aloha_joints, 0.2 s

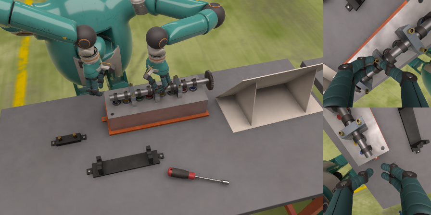R joints 145 48 -114 117 129 -59 110, 348 -45 213, 0 0 -100, 82 -57 0, 16, tips 0 -17 145, 12 17 147, -12 17 147. L joints 85 64 -54 119 -82 99 -71, 392 171 175, -1 -1 -100, -82 -57 1, 12, tips 0 15 145, 12 -15 146, -12 -13 146. Torso joints 470. Base. Camera 1097 -94 991, -58 23 -78, 38 92 -1
[1.488, 1.118, -0.945, 2.080, -1.435, 1.736, -1.236, 0.10, 0.000, 0.015, 0.145, 0.012, -0.015, 0.146, -0.012, -0.013, 0.146, 2.530, 0.835, -1.982, 2.044, 2.243, -1.038, 1.929, 0.13, 0.000, -0.017, 0.145, 0.012, 0.017, 0.147, -0.012, 0.017, 0.147, 0.470, 0.000, 0.000, 0.000]

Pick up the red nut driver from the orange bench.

[1.502, 1.121, -0.961, 2.094, -1.433, 1.722, -0.724, 0.10, 0.000, 0.015, 0.145, 0.012, -0.014, 0.146, -0.012, -0.013, 0.146, 2.533, 0.836, -1.982, 2.045, 2.243, -1.039, 1.930, 0.13, 0.000, -0.017, 0.145, 0.012, 0.016, 0.147, -0.012, 0.016, 0.147, 0.470, 0.000, 0.000, 0.000]
